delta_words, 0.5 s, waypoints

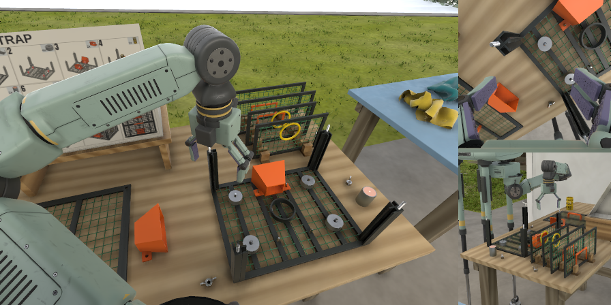R -25 367 340, 1 100 1, 90 0 -43, 110. Base. Head -24 44. Camera 548, 0 69 72, 100 0 0

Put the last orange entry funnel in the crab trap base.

R left 119 down 46 near 54 cw 32 tipleft 1 B500500500 E499500
